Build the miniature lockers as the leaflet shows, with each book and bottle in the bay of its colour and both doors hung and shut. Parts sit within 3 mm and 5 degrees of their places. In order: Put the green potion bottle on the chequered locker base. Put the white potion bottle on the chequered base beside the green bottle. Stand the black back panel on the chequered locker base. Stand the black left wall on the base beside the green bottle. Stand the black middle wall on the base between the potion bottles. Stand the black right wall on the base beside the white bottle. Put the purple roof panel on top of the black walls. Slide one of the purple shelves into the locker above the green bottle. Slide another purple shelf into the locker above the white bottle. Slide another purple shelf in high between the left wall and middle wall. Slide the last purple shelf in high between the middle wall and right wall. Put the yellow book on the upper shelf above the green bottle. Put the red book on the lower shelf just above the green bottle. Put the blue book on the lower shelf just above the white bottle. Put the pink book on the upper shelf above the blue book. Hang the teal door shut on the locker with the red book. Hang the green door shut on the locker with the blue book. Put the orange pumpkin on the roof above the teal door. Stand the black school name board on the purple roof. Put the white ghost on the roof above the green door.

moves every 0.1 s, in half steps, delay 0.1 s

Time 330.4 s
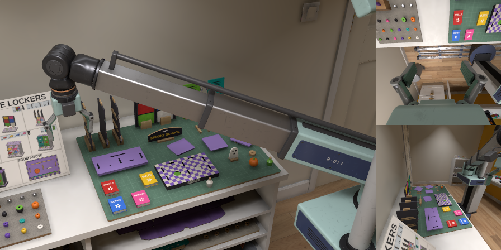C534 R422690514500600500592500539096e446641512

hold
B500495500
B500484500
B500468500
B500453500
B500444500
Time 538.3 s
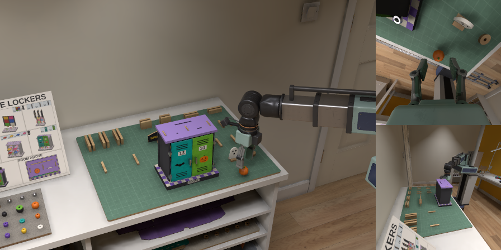C534 R554753566500600500560500580051e577693558

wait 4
R500516500
R500532500498500499500
R498546499
R498546499
R500540500
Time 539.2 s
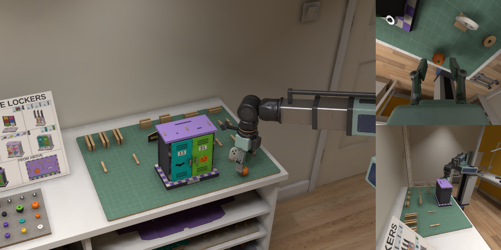C534 R553759566500600499560500580051e576698558

R500528500
R500516500
hold
hold
R500500500501500498473
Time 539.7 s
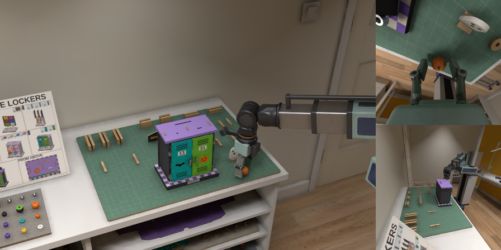C534 R553763566500600499560500580051e576701558

hold
hold
hold
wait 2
R500484500
R500468500
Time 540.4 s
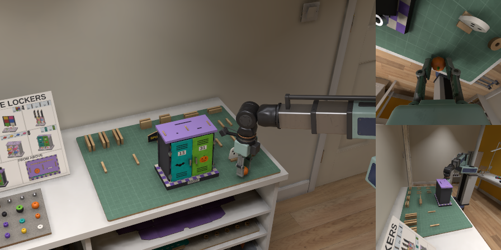C534 R553763566501600500560499580032e576701558

R498458499
R495456497
R486438493
R474412489
R460392487
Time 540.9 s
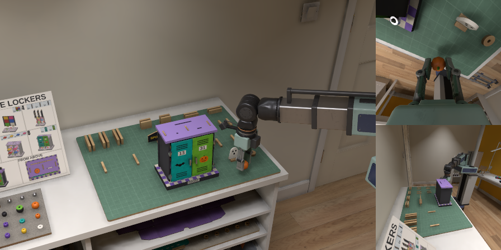C534 R552753565501600500560499580032e574690557

R449382486
R436384487
R424386486
R413396488
R404404492
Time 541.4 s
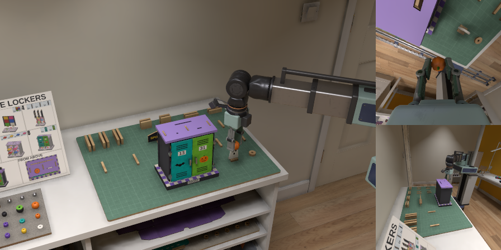C534 R541730563501600500560499580032e565674556

R392416494
R384426495
R376442497
R371458501
R378480501
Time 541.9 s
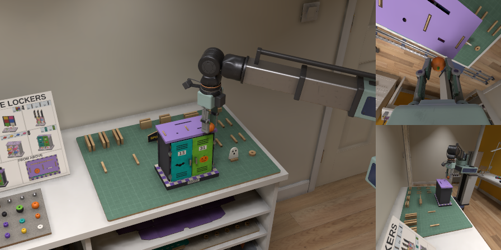C534 R519712562501600500560499580032e542658556

R392498501501500503500
R424508501
R453510501
R474510502
R484510501
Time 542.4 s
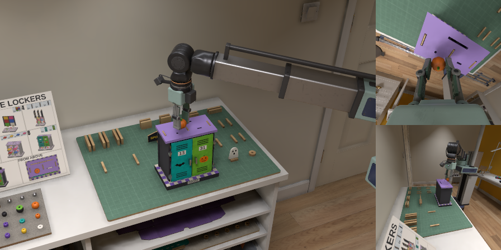C534 R497711562501600500560500580032e521657556

R487512501
R490512500
hold
R497504501
hold
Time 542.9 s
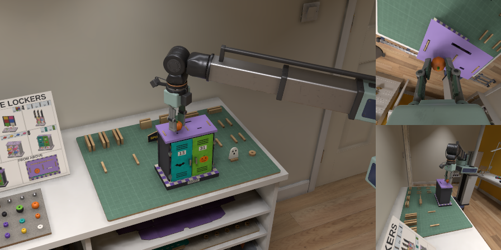C534 R495713562500600500560500580032e519658557

hold
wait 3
R500510500
R500518500498502499500
R500524500
R500520500
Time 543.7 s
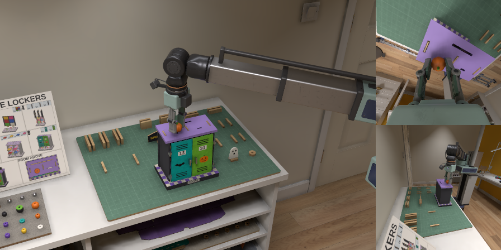C534 R495715562501600500560500580032e519660557

R500512500499500502500
R500506500
hold
hold
R500500500500500500514
hold
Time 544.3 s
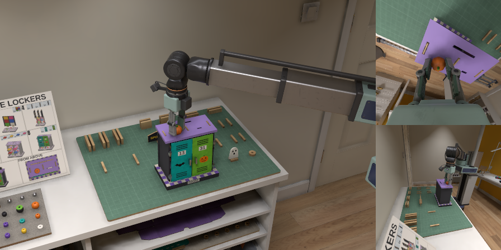C534 R495717562500600499560501580032e519662557

hold
hold
hold
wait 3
R500480500
R500458500
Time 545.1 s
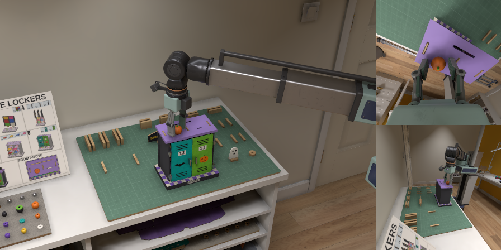C534 R495717562500600499560501580046e519662557

R500448500
R501452503
R499468504
R497478508
R496486509
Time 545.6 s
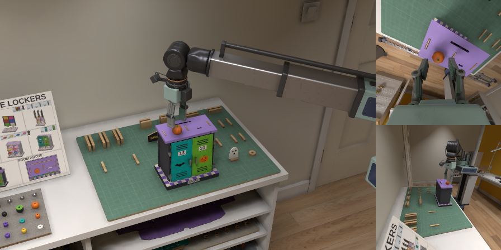C534 R495708563500600499560501580046e519654557

R496488512
R495490521500496500500
R494490533500492500478
R488496560500478500500
R481506587500466500500
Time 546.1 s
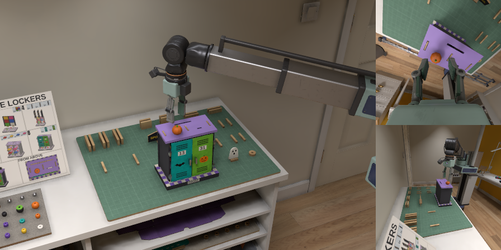C534 R494706566500600499559501581046e518652561

R476524608500454500500
R475540617502450501500
R477554613502448501500
R480564610502450501500
R479574607500450500500
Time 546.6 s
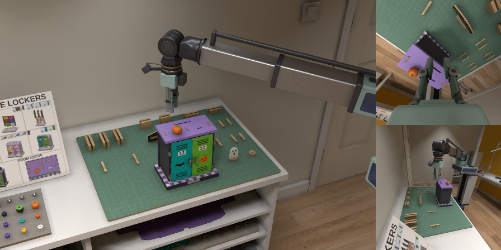C534 R489712590500600499528501596024e512659584

R478582602500450500500
R477588593502448501500
R478596584502446501500
R478602575502444501500
R481606562502446501500
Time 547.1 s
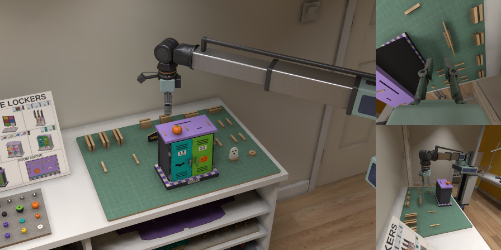C534 R485729609500600499493501600024e508672599

R485596543502452501500
R490576525500462500500
R494546508500478500500
R498522503
hold
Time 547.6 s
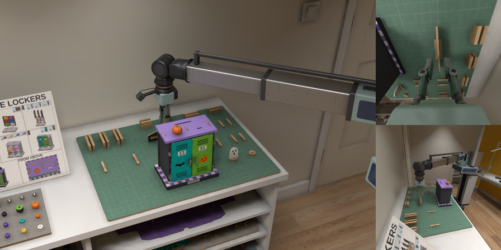C534 R482747618500600499462501592024e505689608

hold
hold
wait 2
R498518499
R499536497
R499550497
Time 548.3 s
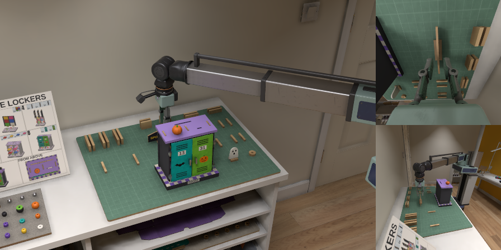C534 R482749618500600500461500592024e505690608

R498550499
R500542500
R500534500
R500520500
hold
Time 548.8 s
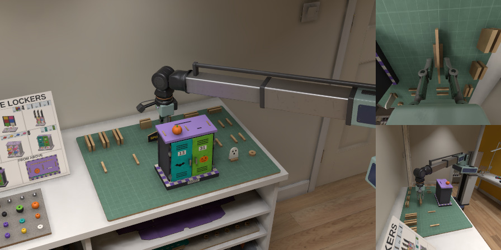C534 R482759618500600500461500592024e504699607

hold
R500500500500500500476
hold
hold
hold
